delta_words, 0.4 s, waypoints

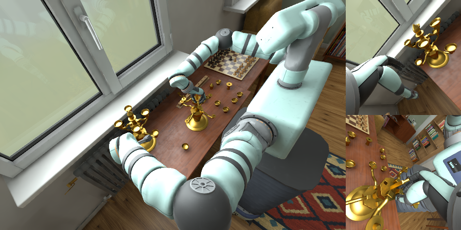R 61 677 611, 0 100 -4, 100 0 2, 11, tips 12 27 104, 20 51 105, 4 51 105. L -250 595 289, 1 100 0, 76 0 -65, 70, tips 12 2 105, 20 -80 105, 5 -80 105. Base. Camera 909, -9 79 61, 99 11 0

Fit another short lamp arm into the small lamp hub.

R down 1 open 20t500489500i500512500m501507500 L right 0 open 1t500501500i500500500m500500500 B500500500
